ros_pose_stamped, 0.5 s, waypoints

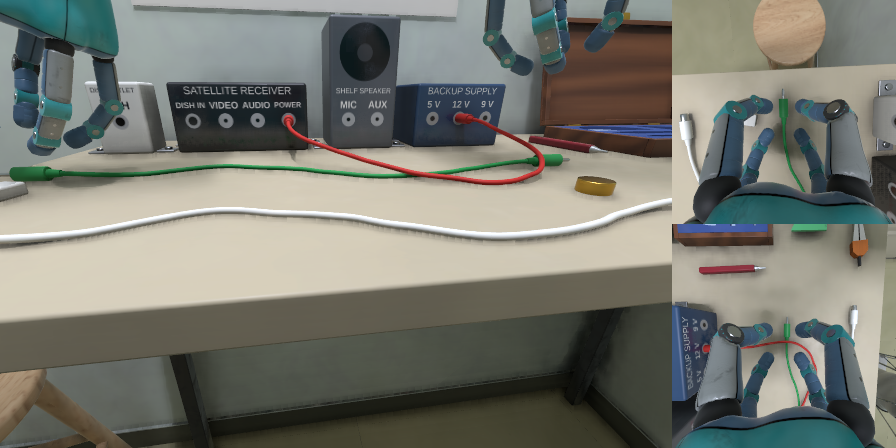R 490 -229 109, 5 -46 -89, -76 57 -33, 38, tips 0 -26 123, 26 0 123, 0 26 123, -26 0 123. L 452 233 46, -1 45 -89, 68 66 32, 38, tips 0 26 123, 25 0 123, 0 -26 123, -26 0 123. Base. Head -3 23. Camera 174 -5 71, 92 -5 -39, -5 -100 0
right_pose: {position: {x: 0.4905, y: -0.2290, z: 0.1094}, orientation: {x: 0.409, y: -0.881, z: 0.223, w: 0.077}}
right_gripper: {position: 0.0385}
right_thumb: {thumb_x: 0.0000, thumb_y: -0.0258, thumb_z: 0.1230}
right_index: {index_x: 0.0257, index_y: 0.0000, index_z: 0.1233}
right_middle: {middle_x: 0.0000, middle_y: 0.0261, middle_z: 0.1234}
right_ring: {ring_x: -0.0260, ring_y: 0.0000, ring_z: 0.1231}
left_pose: {position: {x: 0.4520, y: 0.2334, z: 0.0459}, orientation: {x: -0.353, y: -0.907, z: -0.211, w: 0.090}}
left_gripper: {position: 0.0380}
left_thumb: {thumb_x: 0.0000, thumb_y: 0.0256, thumb_z: 0.1231}
left_index: {index_x: 0.0252, index_y: 0.0000, index_z: 0.1232}
left_middle: {middle_x: 0.0000, middle_y: -0.0258, middle_z: 0.1231}
left_ring: {ring_x: -0.0260, ring_y: 0.0000, ring_z: 0.1230}
base: {forward: 0.0000, left: 0.0000, turn_left: 0.000}
head: {pan: -0.051, tilt: 0.399}

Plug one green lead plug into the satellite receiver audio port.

right_pose: {position: {x: 0.4903, y: -0.2292, z: 0.1097}, orientation: {x: 0.409, y: -0.881, z: 0.224, w: 0.077}}
right_gripper: {position: 0.0387}
right_thumb: {thumb_x: 0.0000, thumb_y: -0.0255, thumb_z: 0.1231}
right_index: {index_x: 0.0256, index_y: 0.0000, index_z: 0.1234}
right_middle: {middle_x: 0.0000, middle_y: 0.0260, middle_z: 0.1234}
right_ring: {ring_x: -0.0264, ring_y: 0.0000, ring_z: 0.1233}
left_pose: {position: {x: 0.4514, y: 0.2347, z: 0.0347}, orientation: {x: -0.348, y: -0.909, z: -0.209, w: 0.091}}
left_gripper: {position: 0.0324}
left_thumb: {thumb_x: 0.0000, thumb_y: 0.0206, thumb_z: 0.1230}
left_index: {index_x: 0.0203, index_y: 0.0000, index_z: 0.1232}
left_middle: {middle_x: 0.0000, middle_y: -0.0209, middle_z: 0.1231}
left_ring: {ring_x: -0.0210, ring_y: 0.0000, ring_z: 0.1230}
base: {forward: 0.0001, left: 0.0000, turn_left: 0.000}
